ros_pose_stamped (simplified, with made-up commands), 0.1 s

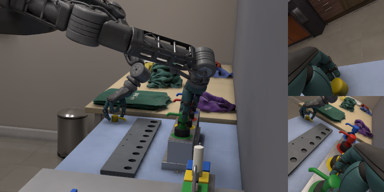R 602 -130 175, -16 0 -99, -8 100 1, 20, tips 16 27 124, 24 63 125, 6 62 125, -10 43 55. L 265 288 22, 0 -1 -100, 87 50 0, 42, tips 15 -18 124, 23 -76 125, 6 -76 125, -10 -40 66. Base. Camera 712 -1510 559, -17 96 -23, 98 19 4
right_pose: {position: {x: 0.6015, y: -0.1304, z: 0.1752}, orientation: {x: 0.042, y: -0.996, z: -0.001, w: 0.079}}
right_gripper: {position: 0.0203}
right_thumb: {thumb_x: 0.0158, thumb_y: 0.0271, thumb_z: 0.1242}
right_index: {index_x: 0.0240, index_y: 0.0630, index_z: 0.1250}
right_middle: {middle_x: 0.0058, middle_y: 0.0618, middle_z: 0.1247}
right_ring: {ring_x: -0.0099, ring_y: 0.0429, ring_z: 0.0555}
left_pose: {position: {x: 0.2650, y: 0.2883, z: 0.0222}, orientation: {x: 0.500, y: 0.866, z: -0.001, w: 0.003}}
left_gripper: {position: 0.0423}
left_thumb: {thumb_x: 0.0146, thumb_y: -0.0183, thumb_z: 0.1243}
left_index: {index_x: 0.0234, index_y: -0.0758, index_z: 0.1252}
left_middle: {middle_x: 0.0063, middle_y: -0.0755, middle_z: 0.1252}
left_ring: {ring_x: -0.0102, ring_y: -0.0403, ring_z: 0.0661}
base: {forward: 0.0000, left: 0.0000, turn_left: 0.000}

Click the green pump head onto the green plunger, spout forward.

right_pose: {position: {x: 0.5986, y: -0.1311, z: 0.1682}, orientation: {x: 0.042, y: -0.996, z: -0.001, w: 0.079}}
right_gripper: {position: 0.0058}
right_thumb: {thumb_x: 0.0179, thumb_y: 0.0501, thumb_z: 0.1172}
right_index: {index_x: 0.0220, index_y: 0.0520, index_z: 0.1220}
right_middle: {middle_x: 0.0058, middle_y: 0.0518, middle_z: 0.1207}
right_ring: {ring_x: -0.0099, ring_y: 0.0429, ring_z: 0.0554}
left_pose: {position: {x: 0.2625, y: 0.2899, z: 0.0222}, orientation: {x: 0.504, y: 0.864, z: 0.002, w: 0.000}}
left_gripper: {position: 0.0353}
left_thumb: {thumb_x: 0.0146, thumb_y: -0.0234, thumb_z: 0.1243}
left_index: {index_x: 0.0234, index_y: -0.0708, index_z: 0.1252}
left_middle: {middle_x: 0.0063, middle_y: -0.0705, middle_z: 0.1252}
left_ring: {ring_x: -0.0098, ring_y: -0.0402, ring_z: 0.0663}
base: {forward: 0.0000, left: -0.0001, turn_left: 0.000}
